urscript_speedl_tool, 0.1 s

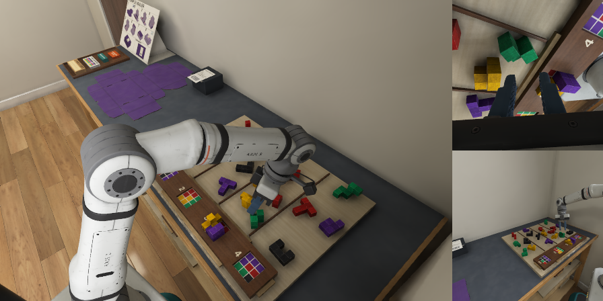R 34 626 444, -41 91 -6, -33 -21 -92, 28. Camera 725, -4 69 73, 100 6 0

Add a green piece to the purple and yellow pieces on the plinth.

speedl(in_tool([0.158, -0.049, -0.100, 0.05, -0.56, -1.07]), a=5)
rq_move(190)
